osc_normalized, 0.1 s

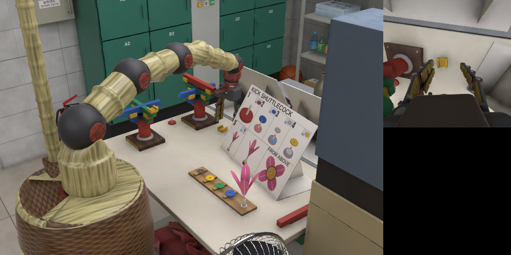R 761 421 64, -4 12 -99, 30 -95 -12, 74. Base. Camera -177 -1082 983, 40 79 -47, 88 -47 -3

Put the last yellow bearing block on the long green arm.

[-0.001, 0.009, -0.064, 0.000, 0.000, 0.000, -0.12, 0.000, 0.000, 0.000]
